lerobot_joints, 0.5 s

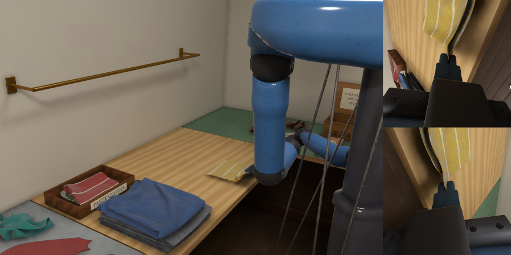R joints -4 5 85 34 -53 -138, 594 -83 76, 58 49 -65, 50 42 76, 3. L joints -45 7 83 -49 -86 -3, 490 42 76, 58 49 -66, -50 -42 -75, 3. Torso joints 751. Base. Camera -786 715 769, 90 -29 -33, -30 -95 2
{"right_j1.pos": -3.5, "right_j2.pos": 4.9, "right_j3.pos": 85.5, "right_j4.pos": 34.5, "right_j5.pos": -52.9, "right_j6.pos": -138.2, "right_grip.pos": 3, "left_j1.pos": -45.1, "left_j2.pos": 7.0, "left_j3.pos": 83.0, "left_j4.pos": -48.9, "left_j5.pos": -86.4, "left_j6.pos": -3.3, "left_grip.pos": 3, "t1.pos": 751.2, "forward.pos": 0.0, "left.pos": 0.0, "turn_left.pos": 0.0}

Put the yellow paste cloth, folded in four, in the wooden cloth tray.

{"right_j1.pos": -8.4, "right_j2.pos": 11.9, "right_j3.pos": 90.5, "right_j4.pos": 21.7, "right_j5.pos": -64.4, "right_j6.pos": -121.9, "right_grip.pos": 0, "left_j1.pos": -36.5, "left_j2.pos": 8.0, "left_j3.pos": 95.7, "left_j4.pos": -41.4, "left_j5.pos": -89.2, "left_j6.pos": -21.3, "left_grip.pos": 0, "t1.pos": 751.2, "forward.pos": -0.1, "left.pos": 0.1, "turn_left.pos": 0.0}
